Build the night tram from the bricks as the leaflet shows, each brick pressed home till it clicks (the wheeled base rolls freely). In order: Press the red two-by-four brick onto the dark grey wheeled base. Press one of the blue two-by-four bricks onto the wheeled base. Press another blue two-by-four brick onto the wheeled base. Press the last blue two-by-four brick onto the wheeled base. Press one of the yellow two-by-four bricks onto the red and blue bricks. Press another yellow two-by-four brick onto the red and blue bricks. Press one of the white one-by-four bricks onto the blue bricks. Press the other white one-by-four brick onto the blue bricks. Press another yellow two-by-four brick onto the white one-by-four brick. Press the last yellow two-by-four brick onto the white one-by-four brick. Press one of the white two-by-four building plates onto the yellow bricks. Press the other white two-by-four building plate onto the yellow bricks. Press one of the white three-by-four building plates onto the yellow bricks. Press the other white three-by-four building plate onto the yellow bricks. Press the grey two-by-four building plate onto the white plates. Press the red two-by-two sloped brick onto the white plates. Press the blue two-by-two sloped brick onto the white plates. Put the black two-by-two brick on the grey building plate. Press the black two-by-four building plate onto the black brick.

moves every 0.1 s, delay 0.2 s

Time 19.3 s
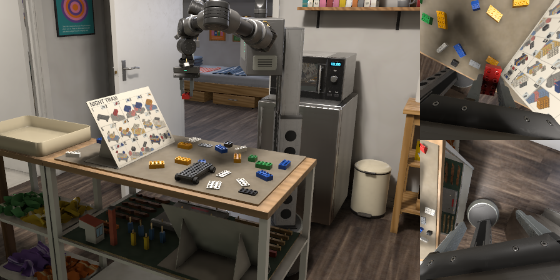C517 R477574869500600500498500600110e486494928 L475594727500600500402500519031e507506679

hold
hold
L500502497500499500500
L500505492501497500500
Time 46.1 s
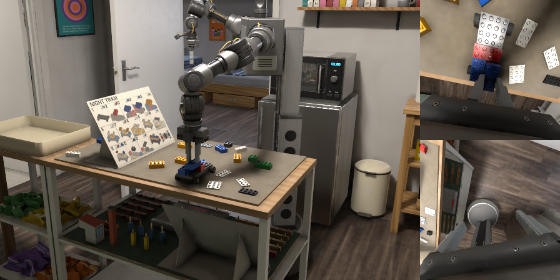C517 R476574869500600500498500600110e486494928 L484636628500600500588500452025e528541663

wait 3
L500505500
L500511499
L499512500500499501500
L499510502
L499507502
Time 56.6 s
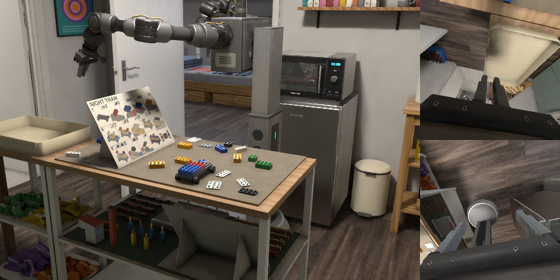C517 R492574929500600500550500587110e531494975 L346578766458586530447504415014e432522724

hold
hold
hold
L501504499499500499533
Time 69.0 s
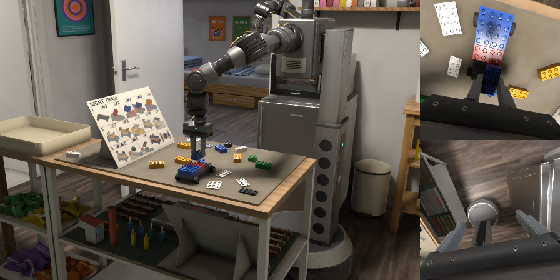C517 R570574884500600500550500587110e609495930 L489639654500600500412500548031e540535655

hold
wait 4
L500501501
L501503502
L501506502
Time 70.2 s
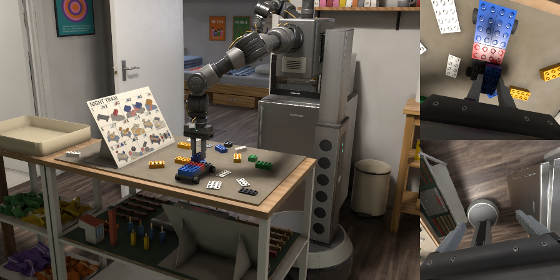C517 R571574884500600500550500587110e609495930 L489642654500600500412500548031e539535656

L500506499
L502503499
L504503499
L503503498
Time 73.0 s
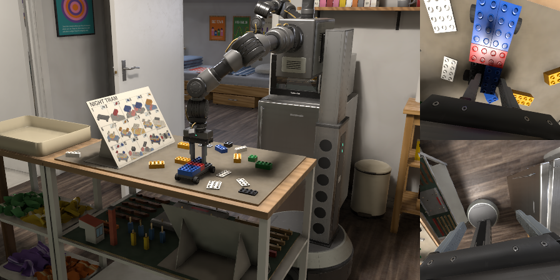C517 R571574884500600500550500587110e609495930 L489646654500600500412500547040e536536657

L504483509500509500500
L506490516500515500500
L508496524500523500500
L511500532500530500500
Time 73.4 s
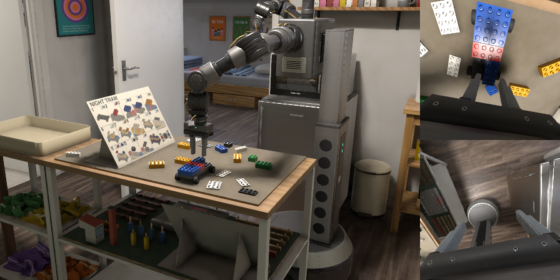C517 R571574884500600500550500587110e609495930 L490638656500600500415500553040e540534655

L514500539500537500500
L517500544500542500500e502501500
L518500547500544500500e499502501
L517500548501545500500e495503503
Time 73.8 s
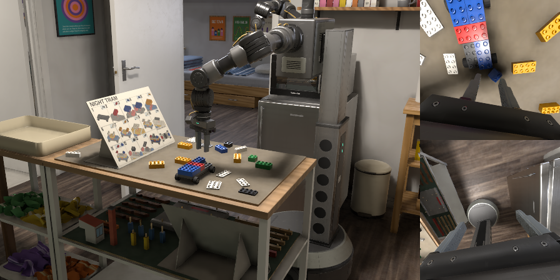C517 R570574884500600500550500587110e609495930 L494638667500600500442500582040e542533654

L518500548500546500500
L517500548500546500500
L518500548500546499500
L517500547500544499500
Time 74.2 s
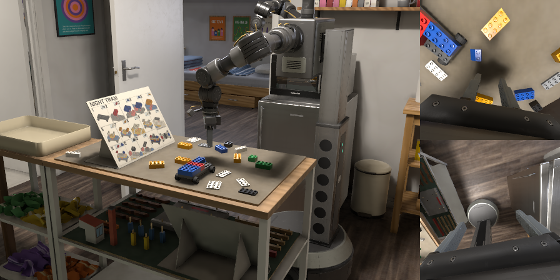C517 R571574884500600500550500587110e609495930 L501637686499600500502500600040e541534655

L517502546501543499500
L516505542501539500500
L513511535500534500500
L511516528500527500500
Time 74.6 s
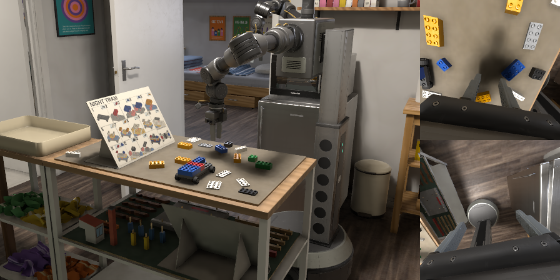C517 R571574884500600500550500587110e609495930 L509638705500600500561501580040e532536660

L508520520500519499500
L505519512500512499500
L502515506
L501509502
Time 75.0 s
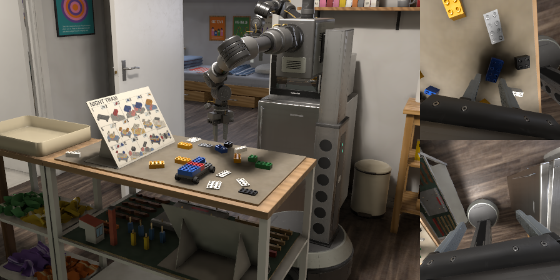C517 R571574884500600500550500587110e609495930 L513644717500600500587500550040e522540667

L500504500501500501500
L500501500
hold
hold
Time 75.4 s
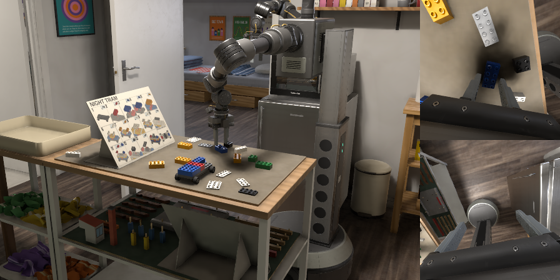C517 R571574884500600500550500587110e609495930 L514648719500600500589500545040e520542669

hold
L501501500e498498502
L501502501500499499500
L501504501
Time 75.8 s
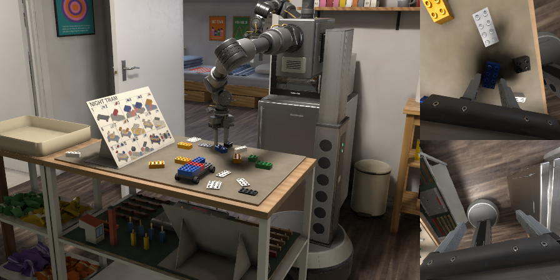C517 R571574884500600500550500587110e609495930 L514648719499600500589500545040e520542669

L501506500500499500500
L501506500
L500505500
L500503500
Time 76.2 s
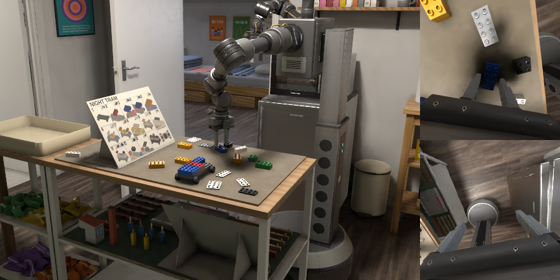C517 R571574884500600500550500587110e609495930 L514650719500600500589500546040e519542670

hold
hold
L500500500500500500475
hold
hold
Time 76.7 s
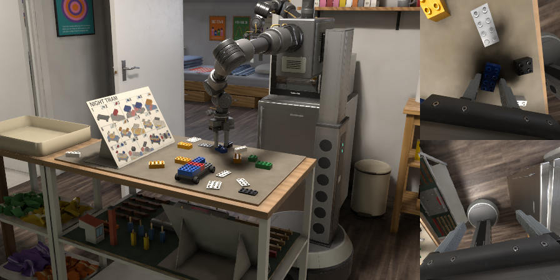C517 R571574884500600500550500587110e609495930 L514651719500600500589500546040e519543671

hold
hold
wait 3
L500495499500499500500
L500488498500498500500
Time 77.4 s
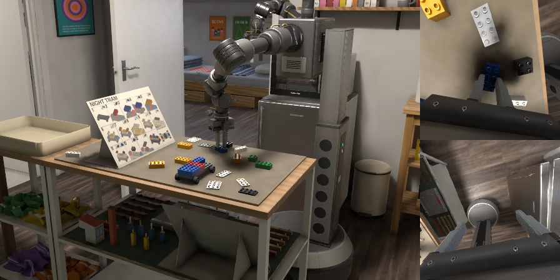C517 R571574884500600500550500587110e609495930 L514651719500600500589500546025e519543671

L499476493500493500500
L497467486500487500500
L495465477500480500500
L493469470500474500500
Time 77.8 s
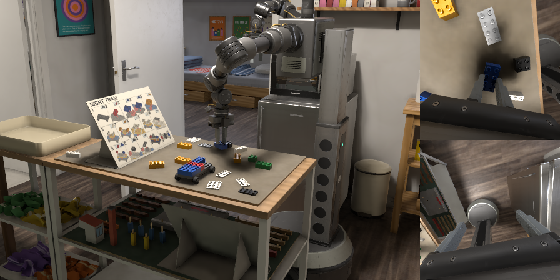C517 R570574884500600500550500587110e609495930 L514645717500600500585500552025e521541668

L491479462499466499500
L489489456499461499500
L488497453500458500500e532495484
L488499451500456500500e530497486
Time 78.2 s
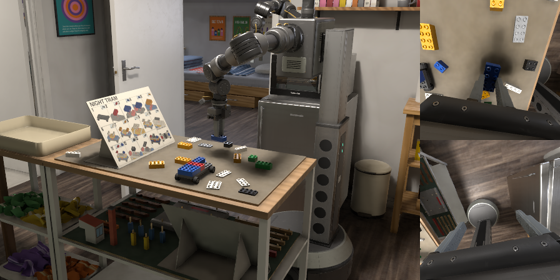C517 R571574884500600500550500587110e609495930 L510634704500600500558500581025e534535659

L488500451500456500500e525498489
L488500450499456500500e520498492
L488500451499456500500e515500494
L488500452499457500500e512500496
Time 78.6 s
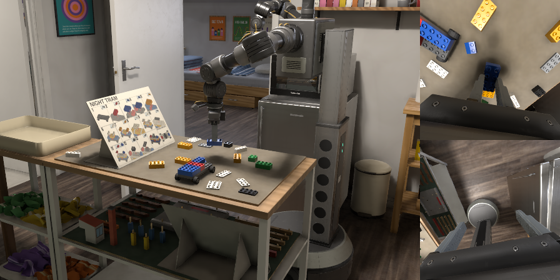C517 R571574884500600500550500587110e609495930 L505633682500600501493499600025e547533652

L488500453499458501500e509500498
L489500453499459501500e505501498
L491499458500463500500e501501499
L492500465500469500500e499502501
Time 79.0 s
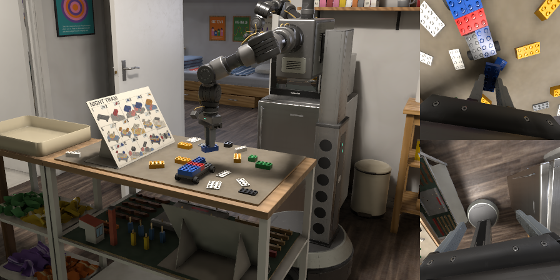C517 R570574884500600500550500587110e609495930 L500633665500600500444500583025e550533651

L494501474499477500500
L495502481499483500500
L497504489500490500500
L499505495500495500500
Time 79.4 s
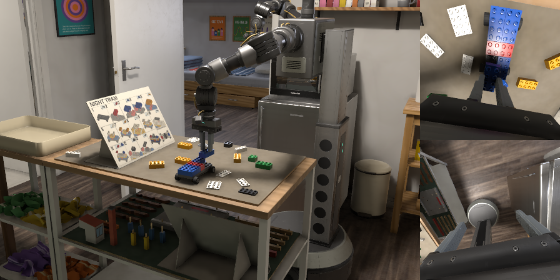C517 R571574884500600500550500587110e609495930 L497634652500600500416500554025e550534651

L500505499
L500503500
hold
L500500500
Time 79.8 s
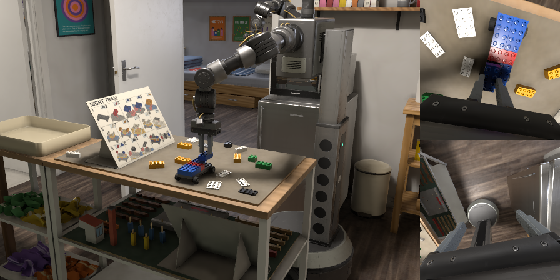C517 R571574884500600500550500587110e609495930 L496636650500600500412500548025e548534651

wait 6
L500506500
L499511500
L499513499
L497510499
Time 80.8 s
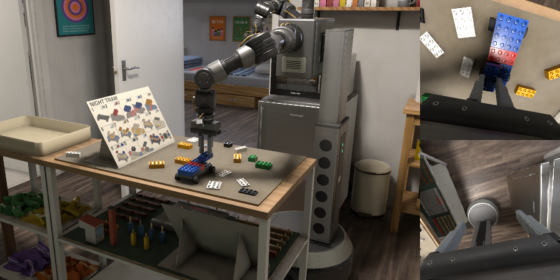C517 R571574884500600500550500587110e609495930 L496637650500600500412500548025e547534652

L498508500
L499505500
L500504500
L500503500
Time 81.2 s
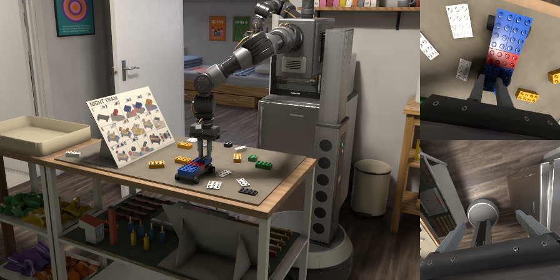C517 R570574884500600500550500587110e609495930 L495641650500600500412500548025e545535653

L500503500
hold
hold
hold
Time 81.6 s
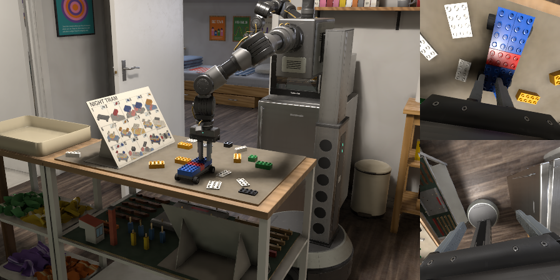C517 R571574884500600500550500587110e609495930 L495642650500600500412500548025e544535653

hold
L500502500500500500510
L500502501500500500507
hold
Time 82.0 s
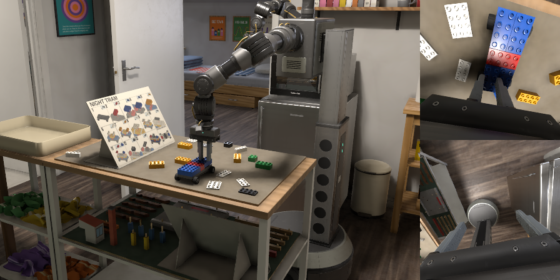C517 R571574884500600500550500587110e609495930 L495642650500600500412500548025e544535653

hold
hold
L500498500
L500494499
